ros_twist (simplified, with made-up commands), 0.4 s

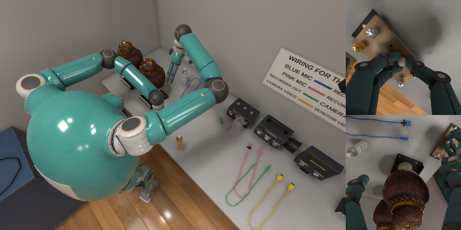R 496 -147 280, -1 20 -98, -100 -6 0, 122, tips 0 -70 145, 12 69 146, -12 70 146. L 300 -151 46, 2 -1 -100, 40 -92 2, 4, tips 0 11 146, 12 -12 146, -12 -8 147. Base. Camera -142 -478 948, 48 27 -84, 44 -90 -4

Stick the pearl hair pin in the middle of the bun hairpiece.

right_twist: {linear: {x: 0.000, y: 0.000, z: 0.000}, angular: {x: 0.00, y: 0.00, z: 0.00}}
right_gripper: {position: 0.122}
right_thumb: {thumb_x: 0.000, thumb_y: 0.000, thumb_z: 0.000}
right_index: {index_x: 0.000, index_y: 0.000, index_z: 0.000}
right_middle: {middle_x: 0.000, middle_y: 0.000, middle_z: 0.000}
left_twist: {linear: {x: -0.003, y: 0.003, z: 0.088}, angular: {x: 0.00, y: 0.00, z: 0.00}}
left_gripper: {position: 0.000}
left_thumb: {thumb_x: 0.000, thumb_y: 0.000, thumb_z: 0.000}
left_index: {index_x: 0.000, index_y: 0.003, index_z: 0.000}
left_middle: {middle_x: 0.000, middle_y: 0.003, middle_z: -0.002}
cmd_vel: {linear: {x: 0.000, y: 0.000}, angular: {z: 0.000}}
